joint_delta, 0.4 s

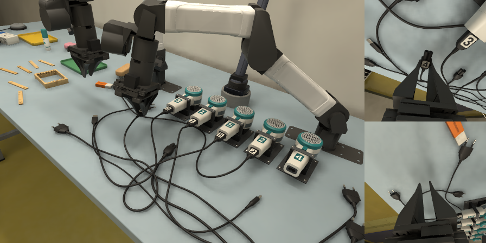R joints -9 -1 110 72 85 -89, 313 -371 950, 0 9 -100, -98 18 1, 18. L joints 58 57 33 80 100 70, 320 -142 909, 23 -5 -97, -20 97 -10, 19. Camera 755 257 1269, -71 -44 -55, -56 83 6

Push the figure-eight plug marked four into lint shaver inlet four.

L442278843347488406490
